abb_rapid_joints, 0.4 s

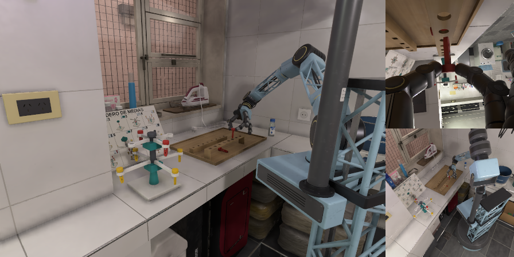R joints 34 54 35 84 15 86 146, 681 23 138, -47 70 -54, -87 -48 13, 19, tips 0 -24 176, 30 94 177, 0 18 178, -30 94 177. Torso joints 501. Base. Camera -460 728 503, 90 -34 -27, -35 -94 1
MoveAbsJ [34.4,54.4,34.8,84.1,15.5,86.4,146.4], vmax, fine, tool0;
g_MoveTo 19.1;
Set_thumb [0.0,-24.3,175.7];
Set_index [30.3,94.1,176.6];
Set_middle [0.0,18.1,177.7];
Set_ring [-30.3,93.7,176.7];
Set_torso [500.6];
Set_base [0.0,0.0,0.0];

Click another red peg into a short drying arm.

MoveAbsJ [34.3,55.3,34.5,83.9,15.3,85.4,145.3], vmax, fine, tool0;
g_MoveTo 3.9;
Set_thumb [0.0,-15.3,172.8];
Set_index [30.3,93.5,176.6];
Set_middle [0.0,5.6,172.7];
Set_ring [-30.3,93.9,176.5];
